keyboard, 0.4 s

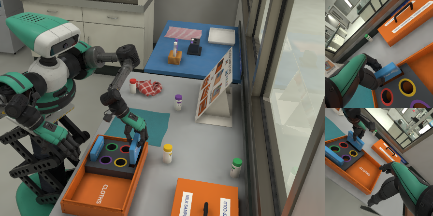R -316 779 880, 1 100 0, 100 -1 -5, 96, tips 15 -12 123, 21 106 124, 4 106 125, -13 107 122, -28 104 102. L -69 885 1071, 0 100 -1, -99 0 17, 16, tips 16 -28 124, 23 -59 125, 6 -59 125, -10 -43 56, -22 -42 51. Base. Camera 1014, 2 55 83, 100 -4 0

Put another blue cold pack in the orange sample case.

L> d1 f8 s1 j3 x15
